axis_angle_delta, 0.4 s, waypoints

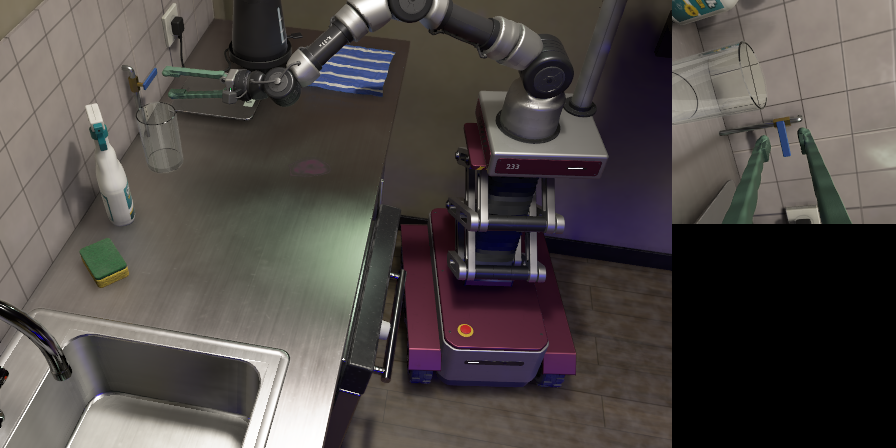R 171 -884 1071, -15 -98 -9, -1 -9 100, 42. Camera 1503 -501 1940, -71 0 -70, -2 100 2

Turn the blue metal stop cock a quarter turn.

position: -2.1 -5.7 -0.9; rotation: 0.30 -0.93 -0.20 0.5
